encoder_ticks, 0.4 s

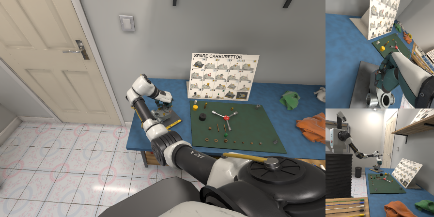R joints 39 -7 57 -45 -103 97, 541 -279 97, -1 -4 -100, -17 -99 4, 6, tips 17 31 107, 18 62 108, 6 43 74, -10 40 66, -21 39 59. Torso joints 395. Base. Head -26 49. Camera 70 -36 694, 58 -28 -76, -43 -90 1
2495,1966,2699,1538,873,3148,6,17,31,107,18,62,108,6,43,74,-10,40,66,-21,39,59,395,0,0,2048,1756,2603

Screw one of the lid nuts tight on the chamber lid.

2321,1988,3002,1634,1115,2628,6,17,31,106,18,62,108,6,44,74,-10,40,65,-22,39,59,395,0,0,2048,1757,2603
